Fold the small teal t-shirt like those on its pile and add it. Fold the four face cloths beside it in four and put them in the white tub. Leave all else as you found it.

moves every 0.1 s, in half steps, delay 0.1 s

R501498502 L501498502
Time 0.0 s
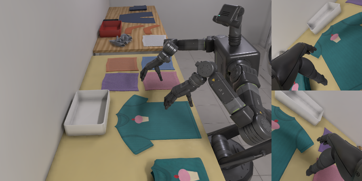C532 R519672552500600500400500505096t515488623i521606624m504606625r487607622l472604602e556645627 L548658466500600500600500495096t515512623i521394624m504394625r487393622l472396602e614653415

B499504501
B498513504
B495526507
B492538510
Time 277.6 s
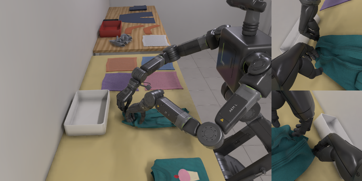C532 R479698509491600500424493435000t514548623i522554627m505547624r487547622l473549609e553643584 L497695484496600500582503443035t515478624i521428625m504428625r488428621l472426609e571658413

L519484492500490494500
L528494492500488497500
L533498493499486498500
L539498493500488500500
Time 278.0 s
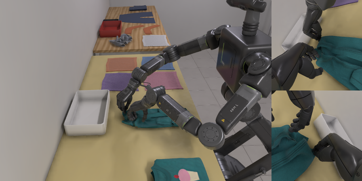C532 R479698509491600500424493435000t514548623i522554627m505547624r487547622l473549609e553643584 L500692482499600500585501448035t515478624i521428625m504428625r488428621l472426609e572657411

L539498493500488500500
L534498494500492500500
L527498498500494500500
L516498500
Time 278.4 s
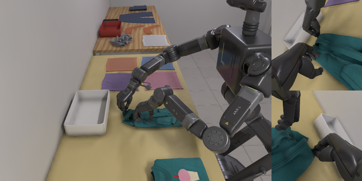C532 R479698509491600500424493435000t514548623i522554627m505547624r487547622l473549609e553643584 L508692481500600500589501455035t515478624i521428625m504428625r488428621l472426609e576660408

hold
hold
R502496506496500498500 L497496500t500498500i500503500m500503500r500503500l500503500
R502496509490500498500 L493494501t501496500i500502500m500501500
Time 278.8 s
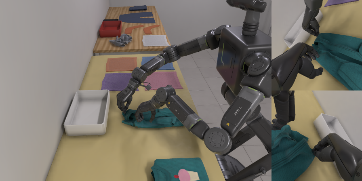C532 R479698509491600499424493435000t514548623i522554627m505547624r487547622l473549609e553643584 L509692481500600500590500456035t515478624i521428625m504428625r488428621l472426609e577660408

R503494513485500497500 L484490503500502500500t501485497i499508498m500504499
R503494516479498497500 L480490504t500500501i500501500m501500500
R501494517478498495500 L478490505499502498500t501489498i500507499m500504499
R501496517478498495500 L477492507499504498500t500506502i500498501m500500501
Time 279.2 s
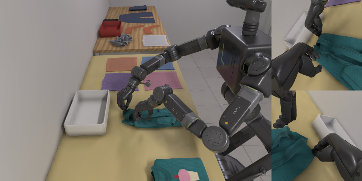C532 R480697511494599488424487436000t514548623i522554627m505547624r487547622l473549609e555644587 L506691481500600500589500455023t515471624i521433625m504431625r488431621l472429609e575659409

R503494516478500495500 L475492508500504500500
R503494513478500495500 L475496508
R503496513476500497500 L475494508501502502500
R502496511475498495500 L474496509500504500500
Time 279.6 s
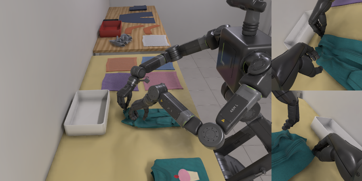C532 R480696513497596473424480438000t514548623i522554627m505547624r487547622l473549609e558646591 L501690483501600500588500453027t515474625i521432625m504432626r488431621l472429609e572658412

R502498511476498494500 L472498508
R501498507478498495500 L472498511500504500500
R501500504480500496500 L472498511
R501498502485500497500 L474498512498504501500
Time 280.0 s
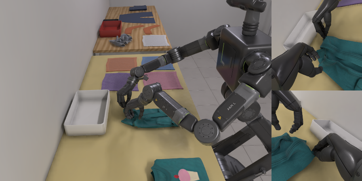C532 R480696514500592460424474441000t514548623i522554627m505547624r487547622l473549609e561649593 L496690484501600500587499451028t515475625i521432625m504432626r488431621l472429609e568656415

L472504516500506500500
R503496500 L470510518500508500500
L472512519501508502500
L476512518
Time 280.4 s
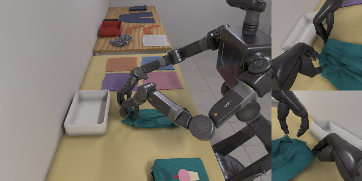C532 R480696515501589454423471443000t514548623i522554627m505547624r487547622l473549609e562652592 L489691488501600500585499447028t515475625i521432625m504432626r488431621l472429609e565655420

L482510516500504500500
L486506512500504500500
L492502506
hold
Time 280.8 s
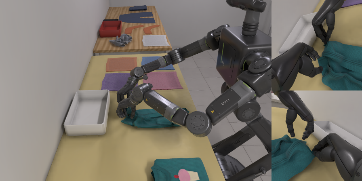C532 R480696515501589454423471443000t514548623i522554627m505547624r487547622l473549609e562652593 L485693491501600500583499445028t515475625i521432625m504432626r488431621l472429609e562654425

hold
hold
L502506499
L500514500
L500522500500500503500e501502502
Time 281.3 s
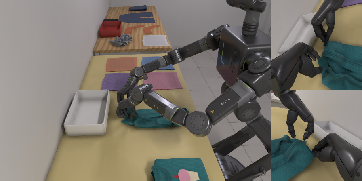C532 R480696515501589454423471442000t514548623i522554627m505547624r487547622l473549609e562651593 L485694491501600500583499445028t515475625i521432625m504432626r488431621l472429609e562654425

L498526501
R503498497497500500500 L499524498
L500516500
L500506500
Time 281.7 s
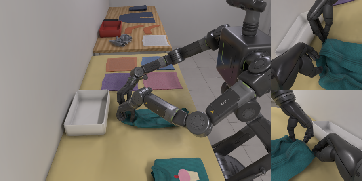C532 R480696514502588453423471443000t514548623i522554627m505547624r487547622l473549609e562652592 L484699491500600500583500445028t515475625i521432625m504432626r488431621l472429609e563655426

hold
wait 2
L503502497
L502510499
L502514499
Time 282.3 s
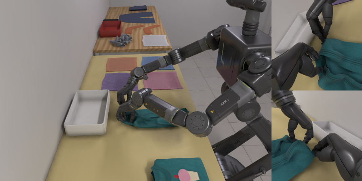C532 R480696514502588453423471443000t514548623i522554627m505547624r487547622l473549609e562652592 L484700491500600500583500445028t515475625i521432625m504432626r488431621l472429609e563655426

L503514500
L503512500
L503508500
L502508499t500500499
